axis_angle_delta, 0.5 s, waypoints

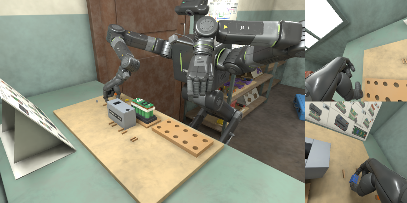R 504 -192 39, -1 -1 -100, 79 -62 0, 11, tips 15 29 124, 15 65 125, 7 44 66, -10 40 59, -21 40 53. L 484 284 210, 0 0 -100, -86 -50 0, 21, tips 16 -22 106, 17 -72 107, 6 -44 74, -10 -40 66, -21 -39 60. Base. Camera 952 608 468, -61 -67 -43, -74 68 -1

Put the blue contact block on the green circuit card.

right position: -0.7 5.0 6.4; rotation: 0.17 -0.35 0.92 9.0; gripper: 0.0; thumb: 0.0 1.1 -0.3; index: 0.1 -1.1 -0.3; middle: 0.0 0.1 -0.3; ring: 0.0 0.1 -0.2; little: 0.0 0.1 -0.2
left position: 0.0 0.0 0.0; gripper: 2.1; thumb: 0.0 0.0 0.0; index: 0.0 0.0 0.0; middle: 0.0 0.0 0.0; ring: 0.0 0.0 0.0; little: 0.1 0.0 -0.1
base: 0.0 0.0 0.0
